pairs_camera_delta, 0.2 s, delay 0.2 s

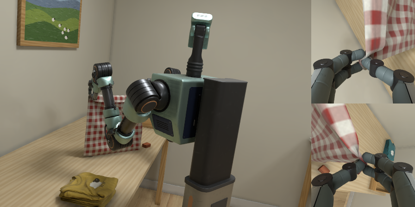R -54 -57 1732, -62 43 66, -8 -87 49, 0, tips 0 -6 142, 12 6 145, -12 6 144. L -327 -47 1511, -38 44 82, 19 90 -40, 0, tips 0 6 143, 12 -5 144, -12 -7 144. Base. Camera 646, 12 -97 -19

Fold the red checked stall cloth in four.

R: position x=-4 y=+5 z=+0 rotation rx=-0.6 ry=+0.0 rz=-0.8 thumb thumb_x=+0 thumb_y=+18 thumb_z=-11 index index_x=+0 index_y=-15 index_z=-7 middle middle_x=+0 middle_y=-15 middle_z=-7 | L: position x=-4 y=+4 z=+0 rotation rx=-0.5 ry=-1.3 rz=-0.9 grip=+1 thumb thumb_x=+0 thumb_y=-18 thumb_z=-11 index index_x=+0 index_y=+14 index_z=-7 middle middle_x=+0 middle_y=+14 middle_z=-6 | base forward=+0 left=+0 turn_left=+0.0
